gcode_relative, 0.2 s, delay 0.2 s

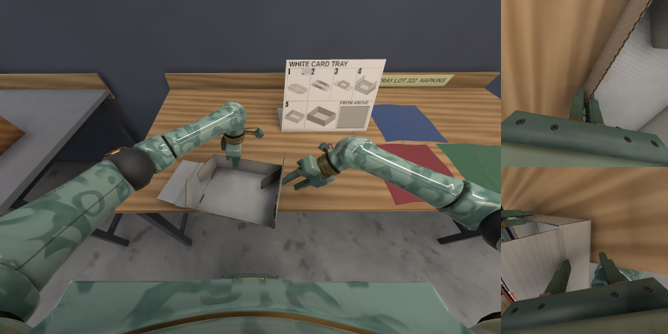R 418 -138 82, 1 60 -80, -1 -80 -61, 53. L 529 58 55, -5 4 -100, -100 4 5, 6. Base. Head 0 54. Camera 135 -1 571, 58 0 -81, 0 -100 0

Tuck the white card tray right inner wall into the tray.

T1 G91 G1 X0.2 Y1.7 Z-1.7 A-3.9 B0.2 C0.0 S56.0
T2 G91 G1 X0.0 Y0.0 Z0.0 A0.0 B0.0 C0.0 S0.0
